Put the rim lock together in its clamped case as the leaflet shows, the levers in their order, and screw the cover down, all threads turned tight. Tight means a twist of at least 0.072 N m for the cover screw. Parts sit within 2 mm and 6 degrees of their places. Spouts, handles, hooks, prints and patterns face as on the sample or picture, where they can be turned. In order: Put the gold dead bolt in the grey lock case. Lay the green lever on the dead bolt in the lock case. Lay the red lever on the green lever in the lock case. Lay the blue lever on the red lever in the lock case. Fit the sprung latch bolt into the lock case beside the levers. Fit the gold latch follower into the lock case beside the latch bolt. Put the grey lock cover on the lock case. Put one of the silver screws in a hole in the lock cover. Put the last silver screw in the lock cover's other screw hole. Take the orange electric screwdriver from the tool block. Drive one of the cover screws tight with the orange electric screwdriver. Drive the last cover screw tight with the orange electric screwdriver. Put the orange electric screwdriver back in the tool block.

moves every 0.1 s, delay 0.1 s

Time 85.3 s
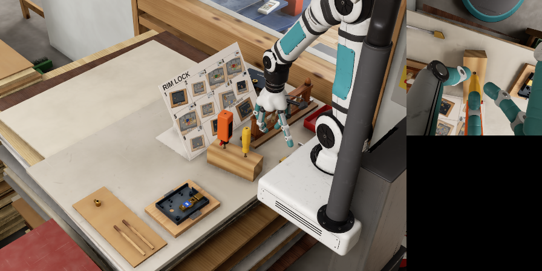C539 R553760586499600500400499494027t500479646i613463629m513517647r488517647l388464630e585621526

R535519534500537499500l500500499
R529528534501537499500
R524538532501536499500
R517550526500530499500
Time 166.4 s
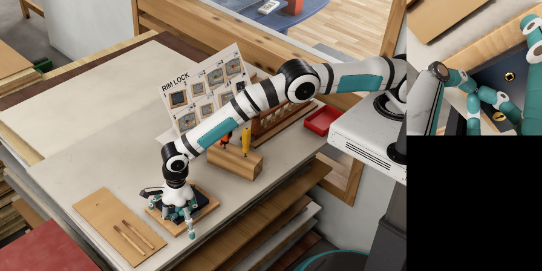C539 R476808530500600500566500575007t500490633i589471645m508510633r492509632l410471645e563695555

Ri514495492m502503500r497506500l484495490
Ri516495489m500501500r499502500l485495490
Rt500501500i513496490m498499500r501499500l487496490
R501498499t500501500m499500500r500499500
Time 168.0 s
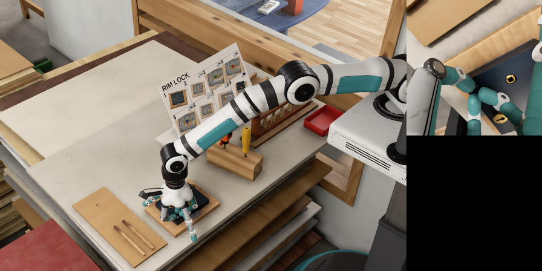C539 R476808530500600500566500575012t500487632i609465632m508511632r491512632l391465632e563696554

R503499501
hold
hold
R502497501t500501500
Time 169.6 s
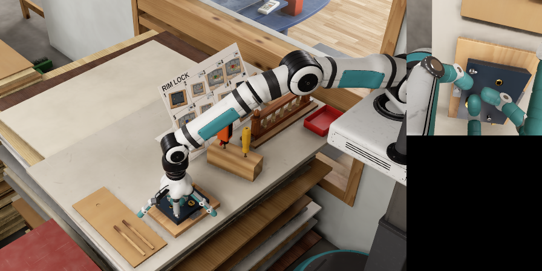C539 R476799530500600500491500600017t500484633i612463630m510513633r490513633l387463629e564689555

R502495499500464500500
R501496499500464500500
R501497500500464500500
R502497500500464500500
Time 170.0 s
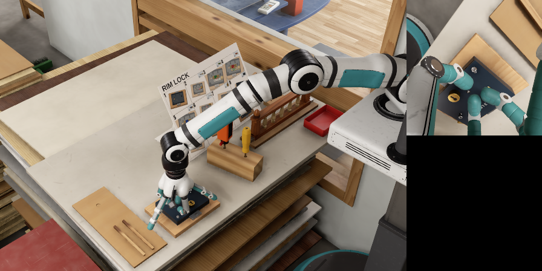C539 R476798530500600500436500577017t500484633i612463630m510513633r490513633l387463629e564688555

R502497500500464500500
R502497499500464500500
R502498499500463500500
R502498499500463500500
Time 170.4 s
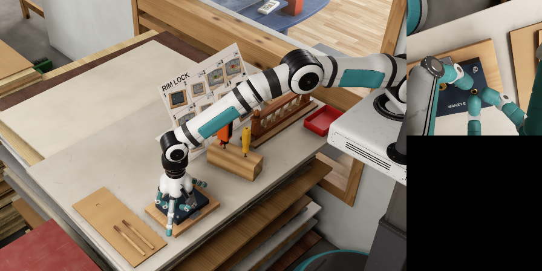C539 R476797530500600500408500540017t500484633i612463630m510513633r490513633l387463629e564688555

R502498500500464500500
R502499500500464500500
R502499500500464500500
R501500499500464500500
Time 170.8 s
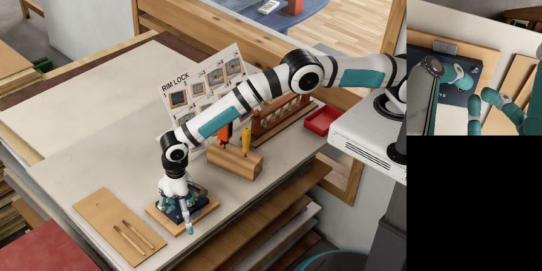C539 R476797529500600500401500487017t500484633i612463630m510513633r490513633l387463629e564688555

R501500499500464500500
R502500499500463500500
R502500499500463500500
R502501500500464500500
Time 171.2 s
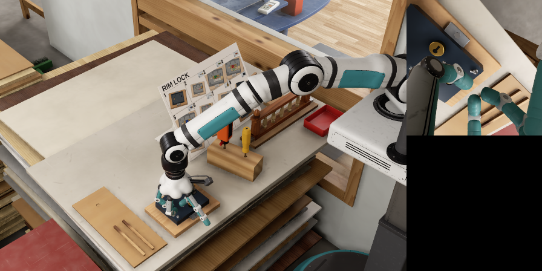C539 R476798529500600500422500438017t500484633i612463630m510513633r490513633l387463629e564688554

R502502500500464500500
R501503500500464500500
R502504499500464500500
R502506499500465500500
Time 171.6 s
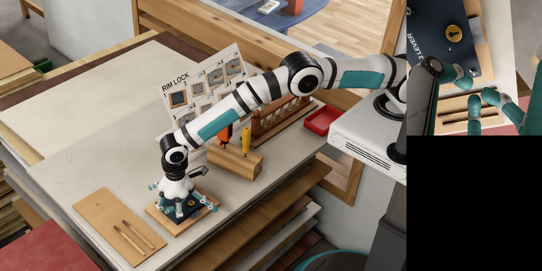C539 R476799529500600500464500407017t500484633i612463630m510513633r490513633l387463629e564690554

R502508499500467500500
R502511500500475500500
R502511500499483501500
R502507500499491501500
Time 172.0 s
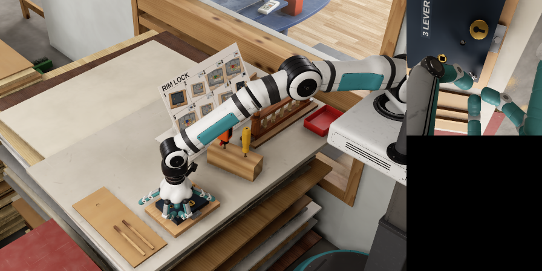C539 R476803528501600501509500400017t500484633i612463630m510513633r490513633l387463629e563693554

hold
hold
hold
R501503501501496500500
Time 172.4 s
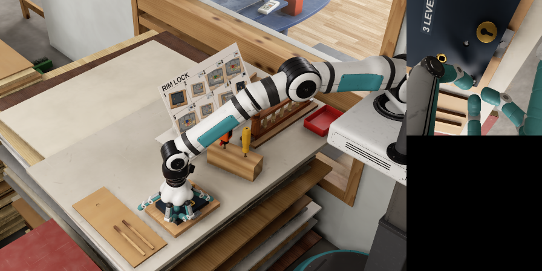C539 R476805528500600500517500402017t500484633i612463630m510513633r490513633l387463629e563694554

R501507502501492500500
R502509501500494500500
R502507501
R502504501
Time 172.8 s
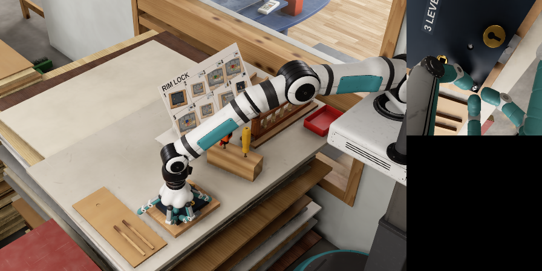C539 R476808529500600500525500403017t500484633i612463630m510513633r490513633l387463629e563696554

R502500502
hold
R501498502
hold
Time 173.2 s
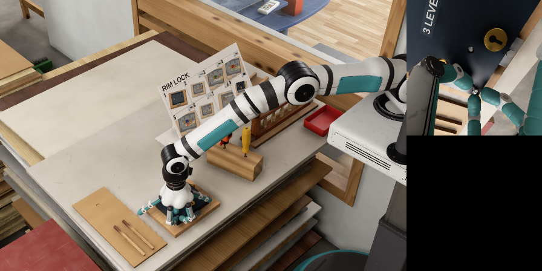C539 R476809529500600500525500403017t500484633i612463630m510513633r490513633l387463629e563697554

R501499502
hold
R502498502
hold
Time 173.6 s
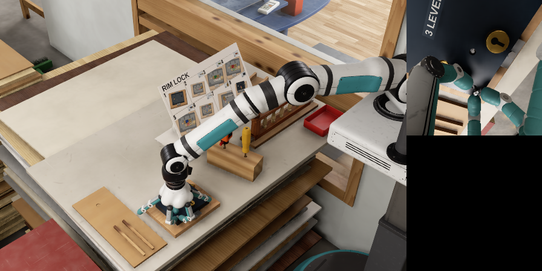C539 R476809530500600500525500403017t500484633i612463630m510513633r490514633l387463629e562697554

R501498502
R501498502
R501498502t500502500m499498500r501498500
R502497501t500505500m497496500r500499500
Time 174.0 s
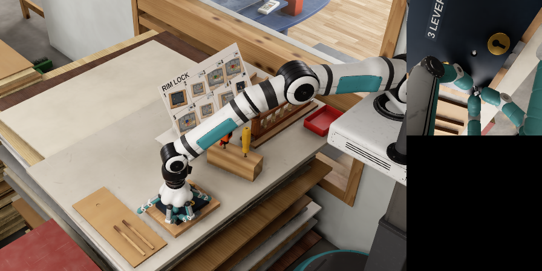C539 R476809531500600500525500403017t500484633i612463630m510513633r490514633l387463629e562697555

R502497499t500505500m499500500
Rt500505500
R502498498t500505500
Rt500505500
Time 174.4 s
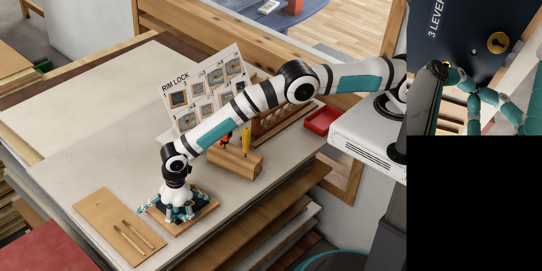C539 R476808530500600500525500403012t500490633i612463630m509513633r490513633l387463629e562696555

Rt500505500
R502498500t500501499m499498499r502498499l501500501
Rt500502498i496501503m497496498r503496498l505502504
Ri494502505l506502505
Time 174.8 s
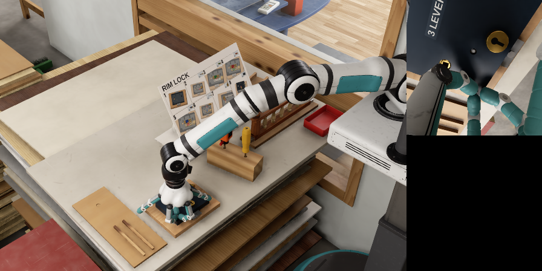C539 R476808530500600500525500403008t500494632i612463630m509512633r491512632l388463629e563696555

Rt500502498i494502505m498497498l506502505
Ri495502504l505501504
R502499499t500499499i499501501m499499499l501500501
Rt500495501i504499497m500500501r500501501l496499497
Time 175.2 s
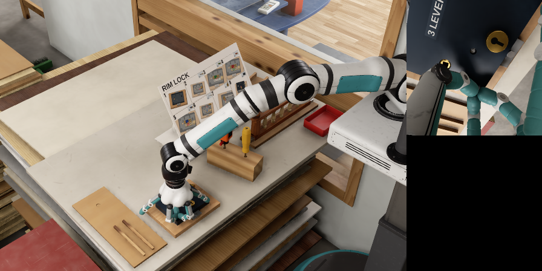C539 R476808530500600500525500403004t500495631i605466635m507510632r493509631l395466635e563696555

R502499498t500492502i507498494m501501501r499502501l493498494
R503499498t500493502
R503500498
R502501499l498499498
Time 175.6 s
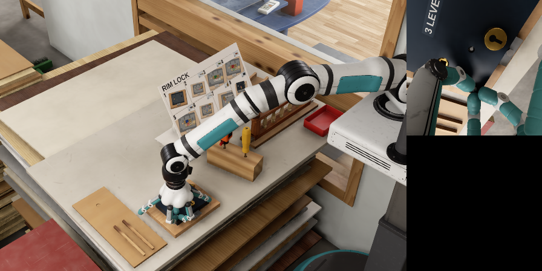C539 R476808529500600500525500403011t500487633i611464630m508511633r492511632l389464630e563696554

hold
R501499501
R501499502
R502499502
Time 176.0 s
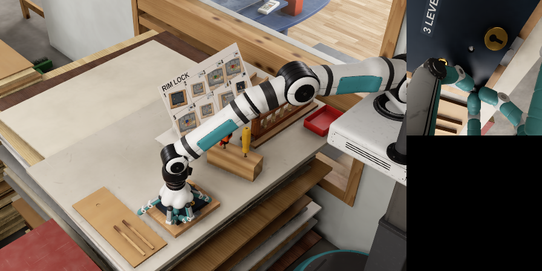C539 R476809529500600500525500403011t500486633i612464629m508511633r492511632l387463629e563697554

R502498502
R501498502
R501498502
hold
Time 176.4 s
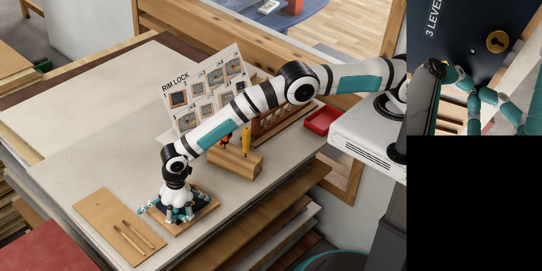C539 R476809530500600500525500403012t500486633i612464629m508511633r492511632l387463629e562697554

R502498502
Rt500502500m499499500r501499500
R501498501t500505500m497496500r503496500
Rt500505500
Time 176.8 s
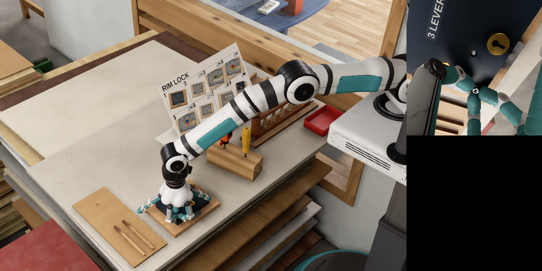C539 R476809531500600500525500403009t500488633i612464629m508511633r492510632l387463629e562697555

R502498500t500505499m500500499r503496500
Rt500505500r500501500
Rt500502498i499500501m498497497r502499498l501500501
R502499500i496501503m497496498r502498497l505502504
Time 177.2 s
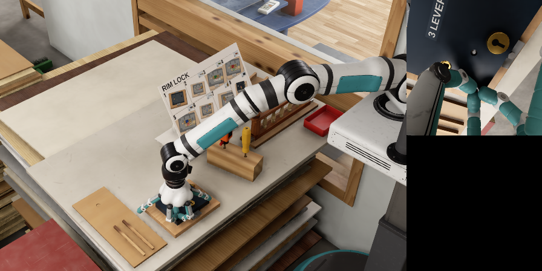C539 R476808531500600500525500403006t500492634i612464629m508511633r493509633l387463629e562696555

Ri495501504l506502505
R502499499i494502505l506502505
Rl504502504
Ri496501503m498498499r502499499l504502504
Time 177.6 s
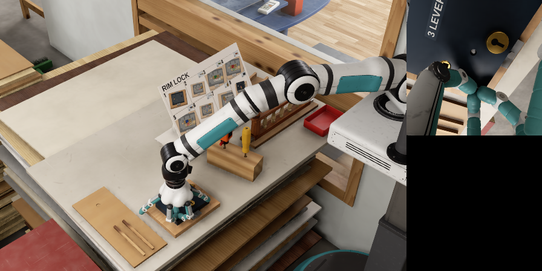C539 R476808530500600500525500403004t500491632i607465634m507509633r494508632l393465634e562696555

R502499499i495502504l506502504
hold
Rt500503498i496502503m497498498
Ri495502504r502499499l504501503
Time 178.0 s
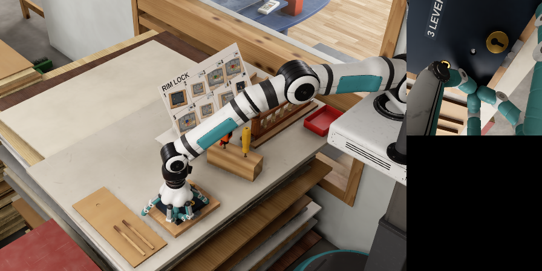C539 R476808530500600500525500403004t500491633i602467638m507509633r494508632l399467639e563696555

Rt500504497i494502504l504501503
Ri494502504l505502503
Rt500503498i497500502m498498499r501499499l503501502
Rt500501500i500499500m499499500l499500499
R502499500t500499500i502499499m501500500r500501500l497499498
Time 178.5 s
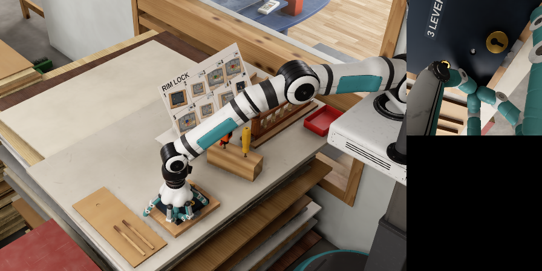C539 R476808530500600500525500403004t500491633i599469641m507509633r494508632l404469642e563696555

Rm501501500r499501500l497499498
R501499500t500499500
Rt500499500m501502500r499502500
Rt500496500m502503500r498503500
Rt500493499i504499497m502504499r498504500l495498497
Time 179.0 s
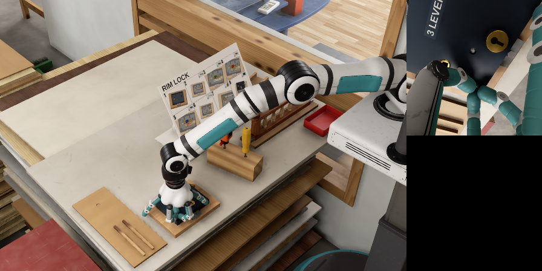C539 R476808530500600500525500403007t500490633i601468639m508510633r493509632l401468640e562696554

Rt500494500i507497494m501503500l491497494
Rt500498500i508497494r499502501l490497492
R502498500i508497493l492497493
Ri506498495l494498495
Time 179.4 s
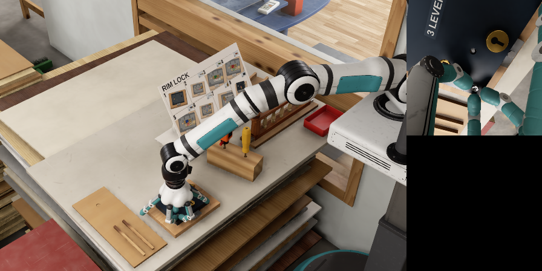C539 R476808530500600500525500403016t500483632i606466635m509513633r491512632l394466635e563696555

R502498500
Ri502499498l498499498
R502498500
hold
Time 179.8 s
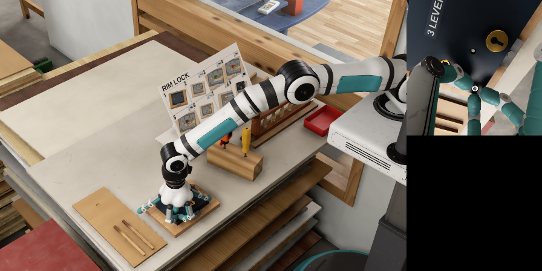C539 R476808530500600500525500403016t500484632i612464630m509513633r491513633l388463630e563696555

R502498500i502499498l497499497
hold
hold
R502491501i501500499
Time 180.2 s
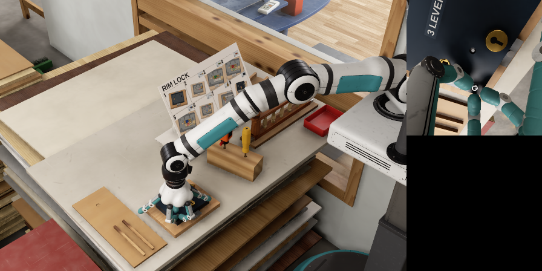C539 R476808530500600500525500403016t500484632i612464630m509513633r491513633l389464631e563696554

R502484501l498500498
R501479500
R502479500
R502486500i502499498
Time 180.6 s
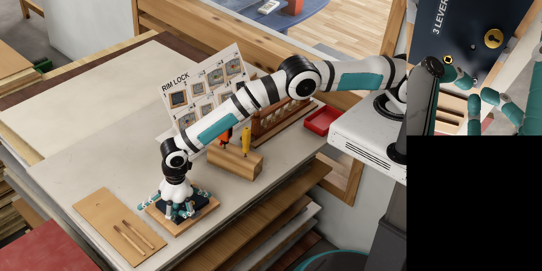C539 R476802530500600500525500403016t500484632i611464631m509513633r491513633l389464631e564690555

Rl497499497
R502499500
Ri501500499
Rt500499501l498499498
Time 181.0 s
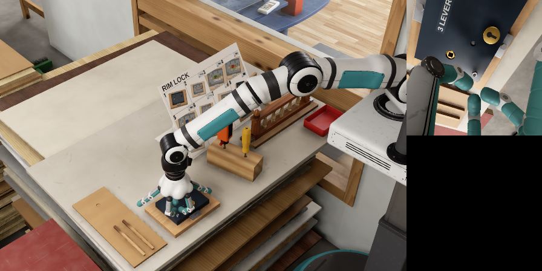C539 R476800530500600500525500403016t500484632i613463629m509513633r491513633l388464630e564690555

Rt500491507i496501503m505507506r495508506l502500501
Rt500469516i488504509m519525516r481526516l511503508
Rt500447516i480506513m530542516r469542516l520507514
Rt500441507i482506511m537550507r463550507l521507512
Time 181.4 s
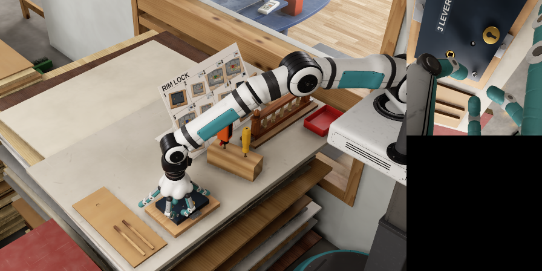C539 R476799530500600500525500403052t500465645i603467638m520527645r480527644l396466637e564690555

Rt500457498i489504505m527537499r473537499l514505506
Rt500477496i496501501m516521496r484522496l507502502
Ri500500498
Rr498503499
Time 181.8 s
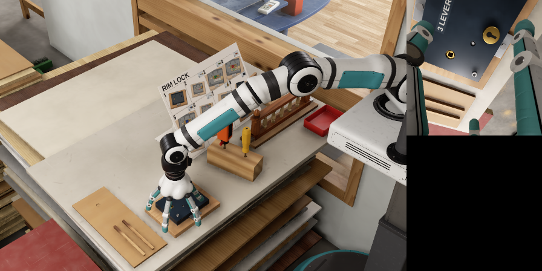C539 R476799530500600500525500403158t500412647i583473649m552571648r448571647l415472647e564690555

hold
R502495501t500507500i499500498m498499499r502498500l503501500
R503485504500499500500t500511500i495502500m496496500r504495500l506502500
R507474510500497500500t500511500i492503500m495493500r505493500l509503500
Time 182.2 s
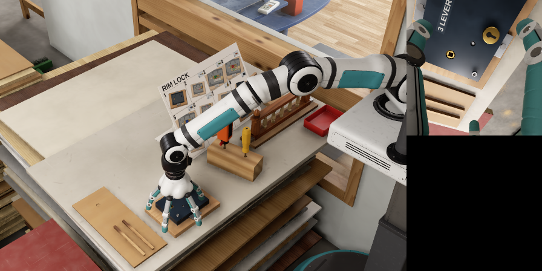C539 R476798530500600500525500403158t500415647i583473647m552571647r448571647l416473647e564689555

R513464520500494500500t500509500i491503500m494492500r506492500l509503500
R518459531500490500500i490503499m494492499r506492499l510503499
R522458539500488500500t500505499i490503499m494492499r506492499l510503499
R525461543500487500500t500504500i490503500m494492500r506492500l510503500
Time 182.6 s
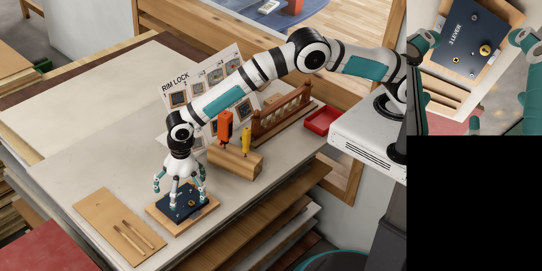C539 R481784541500600500535500406134t500426647i571477647m544561647r456561647l429477647e568674559

R526464545500486500500t500505500i490503500m494492500r506492500l510503500
R526466546500486499500t500506500i489503500m494491500r507491500l511504500
R527468547501486499500t500507500i489504500m493491500r507490500l511504500
R528470548501485500500t500508500i489504500m493490500r507490500l511504500
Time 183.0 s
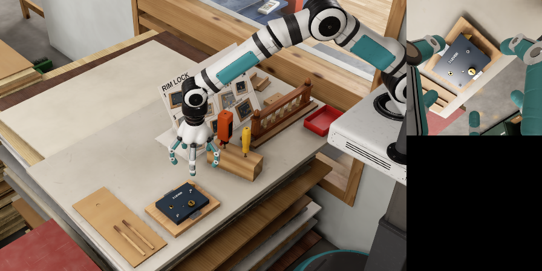C539 R491769560500600500553500415113t500432647i559481646m537551647r463551647l441481646e577655569

R528472549500485500500t500508500i489504500m493490500r507491500l511504500
R528473550500485499500t500508500i489504500m493490500r507491500l511504500
R528475551501484499500t500508500i489504500m493491500r507491500l511504500
R528479551501484500500t500509500i490503500m494491500r506491500l510503500
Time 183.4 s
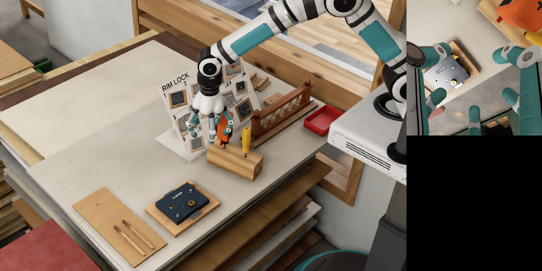C539 R502758581500600500571500430088t500442647i546485647m529540647r471540647l454485647e588642579

R528484550500485500500t500510500i495501500m497496500r503496500l505501500
R526491543500487499500t500510500i496501500m497496500r502496500l504501500
R519501531501490499500t500511500
R511507517501494500500t500506500r501498500
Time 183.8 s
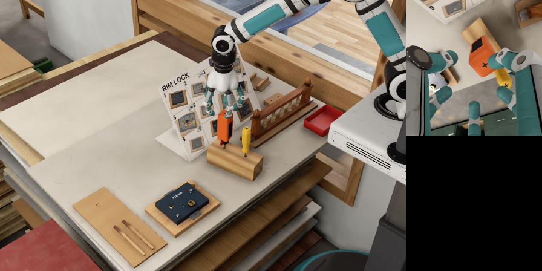C539 R513752601500600500584500446069t500454647i539487647m524533647r476533647l461487647e598636586

R505505507t500502500i498501500m499498500r501498500l502500500
Rt500502500i499500500m500499500r501500500l501500500
Rm501500500
Rm500501500
R502502500500500499500
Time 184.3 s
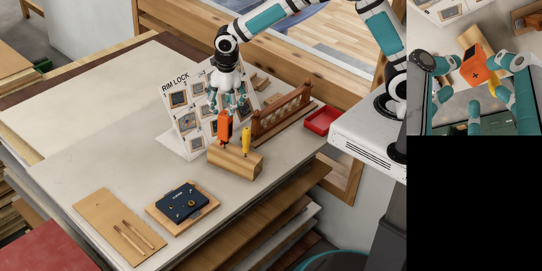C539 R514754604500600500586500449063t500460647i537488647m523531647r477532647l463488646e598636588

R503511499499500498500
R504521499498501498500
R503530500498501499500
R503536500
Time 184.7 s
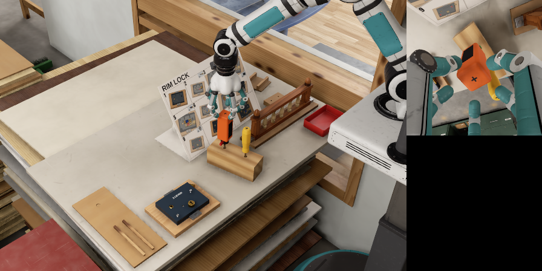C539 R515759604502600499586498448063t500461647i537488647m523532647r477532647l463488646e596638588

R502539500
R502537500
R502531500
R502523500
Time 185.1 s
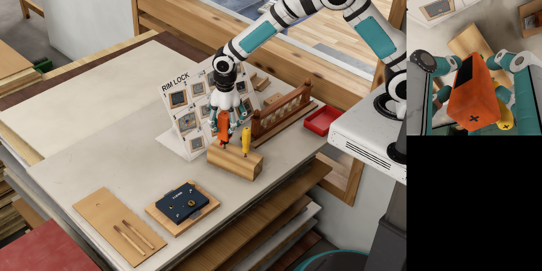C539 R515775604503600498585497448063t500461647i537488647m523532647r477532647l463488646e588644590

R502516500
R502509500
R501503500
hold
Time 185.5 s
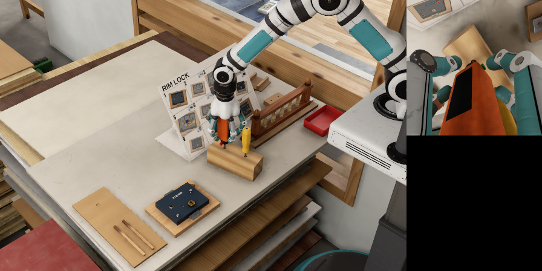C539 R515784604503600498585497448063t500461647i537488647m523532647r477532647l463488646e584648591

hold
Rt500502500i499500500m499499500r500499500
Rt500505500i496502500m497496500r502496500l504502500
Rt500506500m497495500
R502499500t500506500i495502500m497495500r503496500l504502500
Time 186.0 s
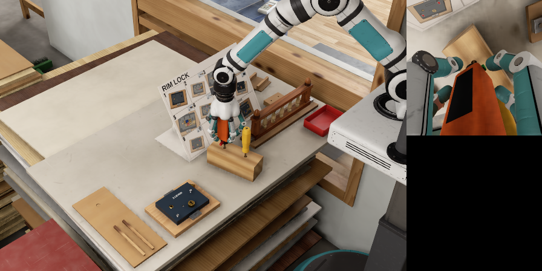C539 R515784604502600498585497448056t500465647i535489647m521529647r479530647l465489647e584648591

Rt500506500i495501500m497495500r503496500l505501500
Rt500506500i495501500m497495500r503496500l505501500
Rt500506500i495501500m497495500r503496500l505501500
Rt500501499i495502500m500500499r503496500l505502500
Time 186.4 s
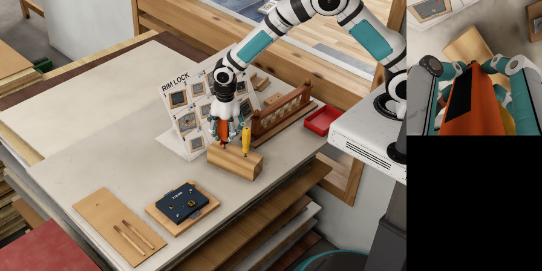C539 R515784604502600498585497448047t500470647i530490647m519526647r481526647l470490647e584648591

Ri495502500m500500499r500500499l505502500
Ri500501500r500500499l505502500
Rt500511496i490503495m492488495r507489495l510503495
Rt500520491i477507487m484477487r516478487l522507487
Rt500527486i466510478m478469478r522469478l532510478
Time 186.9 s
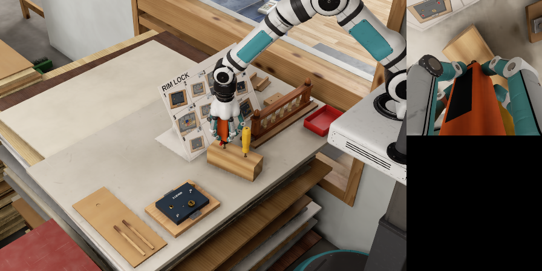C539 R515784604502600498585497448044t500472646i527492646m518525647r483525646l474492647e584648591

Rr520471479
Rm480471479r518472480
Rm481472480l531509480
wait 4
Rm482471480r517472481
R501492500
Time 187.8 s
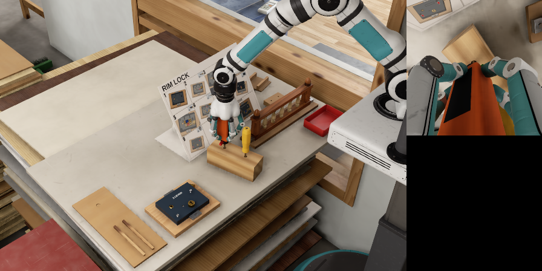C539 R515784604502600498585497448040t500472646i526492646m516524646r485523646l475492646e584648591

R501485500
R502480500
R502478500
R502478500
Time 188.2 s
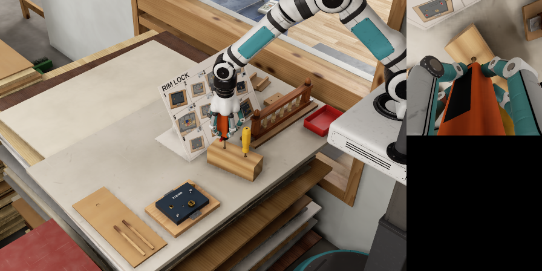C539 R515778604502600498585497448040t500472646i526492646m516524646r484523646l475492646e586646591

R501478500i467509479m483471480r516471481l531508480
R501479500
R501479500
R501480498
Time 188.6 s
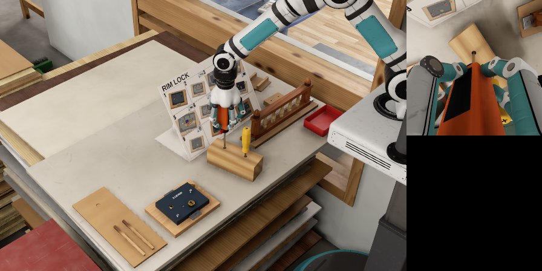C539 R515769604502600498585497448040t500472646i526492646m516524646r484523646l475492646e591641590

R499479494
R491482480m484470480l532509479
R482485464
R475490450
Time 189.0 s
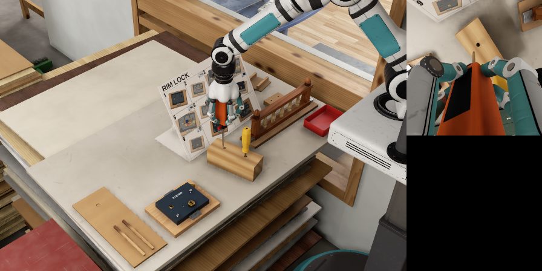C539 R512763598502600498585497448040t500472646i526492646m516523646r484523646l475492646e593640588

R472494444501500501500
R471497443
R472499443
R472501443500500501500
